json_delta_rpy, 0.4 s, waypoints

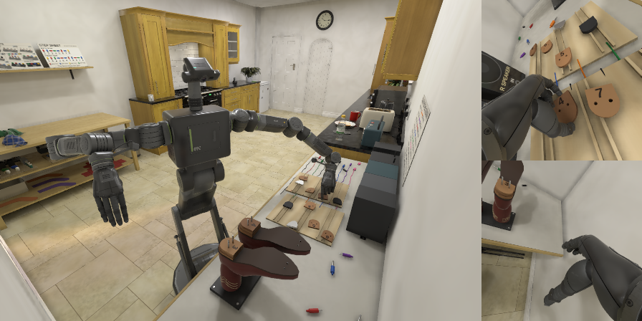R 298 -397 327, 0 0 -100, 100 1 0, 96, tips 15 -12 123, 21 106 124, 4 106 125, -13 107 122, -28 104 102. L 318 614 23, 0 0 -100, -56 83 0, 41, tips 15 -9 124, 15 -85 125, 6 -44 70, -10 -40 63, -21 -40 57. Base. Camera 987 -370 778, -76 47 -44, 53 85 0

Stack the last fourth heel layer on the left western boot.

{"right": {"position": {"x": 0.0, "y": -0.2, "z": 0.0}, "rotation": {"roll": -0.1, "pitch": -0.1, "yaw": 0.0}}, "left": {"position": {"x": -1.0, "y": 1.1, "z": 19.8}, "rotation": {"roll": 0.0, "pitch": -0.1, "yaw": 0.0}, "grip": 0.39, "thumb": {"thumb_x": 0.0, "thumb_y": -2.2, "thumb_z": 0.0}, "index": {"index_x": 0.1, "index_y": 2.6, "index_z": 0.1}, "middle": {"middle_x": 0.0, "middle_y": 0.0, "middle_z": 0.4}, "ring": {"ring_x": 0.0, "ring_y": 0.1, "ring_z": -0.2}, "little": {"little_x": 0.2, "little_y": 0.0, "little_z": 0.2}}, "base": {"forward": -0.1, "left": 0.2, "turn_left": 0.0}}
